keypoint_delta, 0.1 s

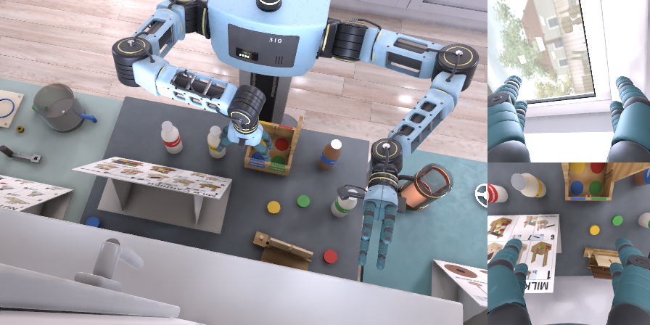R 15 961 431, 0 100 0, 98 0 -21, 112, tips 19 -66 131, 19 66 131, -19 66 131, -19 -66 131. L 264 773 130, -30 -16 -94, 20 95 -23, 112, tips 19 66 131, 19 -66 131, -19 -66 131, -19 66 131. Base. Camera 1286, 1 93 37, 100 -1 0

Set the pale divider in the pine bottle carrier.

R500500500500500500500500500 L493514502494481496428520538i500500500m500500500 B500500500
